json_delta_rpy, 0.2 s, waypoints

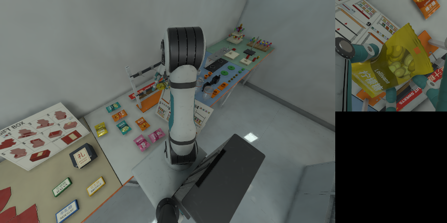R 473 -267 311, -4 21 -98, 99 -13 -7, 68, tips 0 -41 146, 106 -34 135, 25 35 147, -25 34 146, -106 -34 135. Base. Camera -5 137 864, 42 -39 -82, -68 -73 0

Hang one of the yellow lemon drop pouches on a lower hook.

{"arm": {"position": {"x": 5.8, "y": -62.8, "z": -2.9}, "rotation": {"roll": 8.5, "pitch": -8.2, "yaw": -13.5}, "thumb": {"thumb_x": 0.0, "thumb_y": 0.4, "thumb_z": -0.3}, "index": {"index_x": 1.5, "index_y": 0.0, "index_z": -1.5}, "middle": {"middle_x": -0.5, "middle_y": -0.8, "middle_z": -0.1}, "ring": {"ring_x": -0.3, "ring_y": -0.1, "ring_z": -0.2}, "little": {"little_x": -1.5, "little_y": -0.5, "little_z": -1.5}}}
